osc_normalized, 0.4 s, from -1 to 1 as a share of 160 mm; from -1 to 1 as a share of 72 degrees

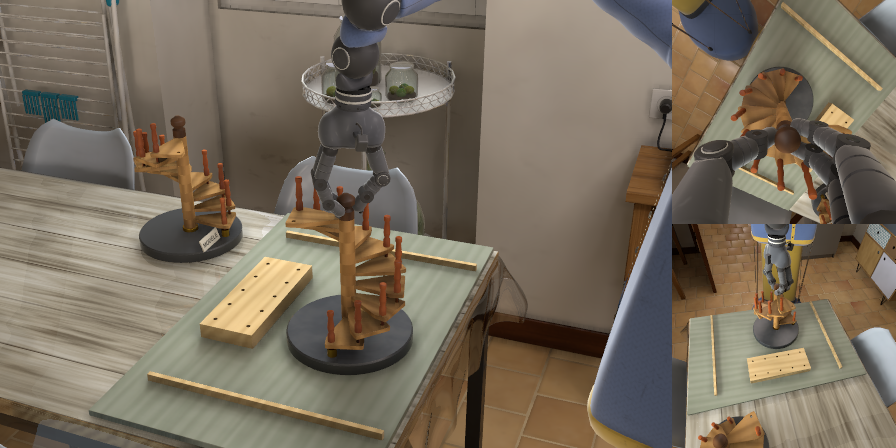R 692 -28 1043, 6 4 -100, 70 71 7, 13, tips 0 -18 176, 15 18 178, -15 16 177. Base. Camera -166 1087 1735, 55 -69 -46, -79 -61 -3

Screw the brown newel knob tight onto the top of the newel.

[-0.012, 0.008, -0.001, -0.003, 0.003, -0.300, 1.00, 0.000, 0.000, 0.000, 0.000, 0.000, 0.000, 0.000, 0.000, 0.000, 0.000, 0.000, 0.000]
